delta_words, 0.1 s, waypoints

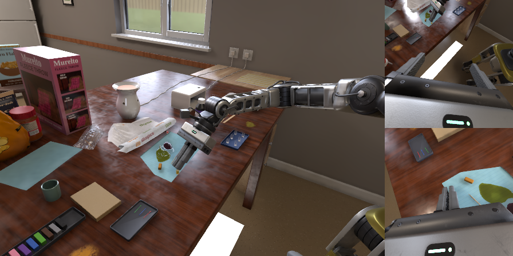R -18 412 536, -52 73 -44, -65 0 76, 3. L 162 197 110, -6 62 78, 99 12 -2, 110. Camera 447, 3 47 88, 100 -6 0

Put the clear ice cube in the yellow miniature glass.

R up 1 open 2
